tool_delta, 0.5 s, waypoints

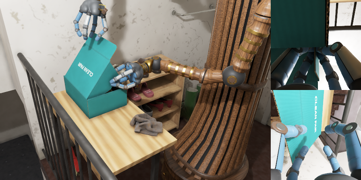R -236 406 1231, -23 96 -17, -96 -20 17, 70, tips 0 -45 179, 45 0 179, 0 45 179, -45 0 179. L -112 614 1114, -83 13 -54, 48 67 -56, 1, tips 0 10 177, 11 -1 178, 0 -10 178, -12 1 178. Base. Camera 777, 1 51 86, 100 -1 0

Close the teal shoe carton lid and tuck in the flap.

R479483506501499501501i499500500m500500500r500500500 L502500501500501501499t501476482i468508477m495541464r535483472 B500500500
